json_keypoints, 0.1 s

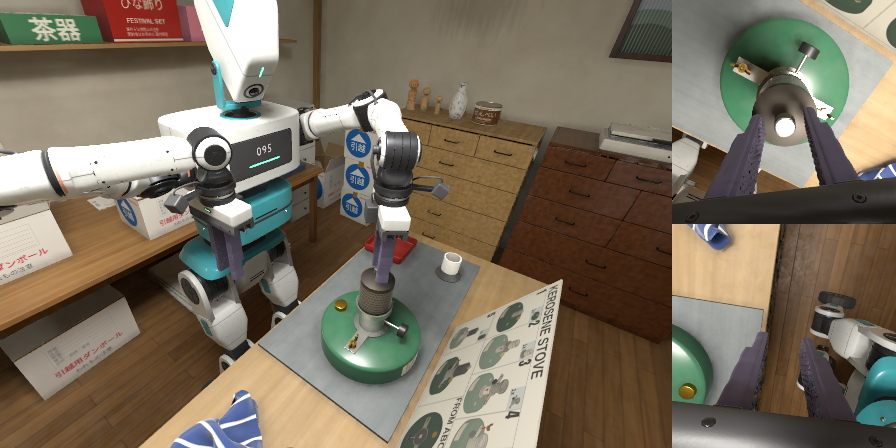R 283 -228 233, 0 0 -100, -100 -5 0, 34. L 530 -32 244, 0 0 -100, 64 -76 0, 42. Base. Camera 755 -507 682, -50 68 -54, 79 61 5
{"right": {"points": [282.3, -227.5, 353.4, 309.6, -226.3, 233.5, 255.7, -228.9, 233.3]}, "left": {"points": [529.7, -32.2, 364.0, 549.6, -55.7, 244.0, 509.9, -8.5, 244.0]}, "base": [0.0, 0.0, 0.000]}

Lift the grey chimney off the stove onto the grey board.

{"left": {"points": [529.0, -32.8, 364.1, 536.0, -40.9, 244.1, 522.1, -24.4, 244.1]}}
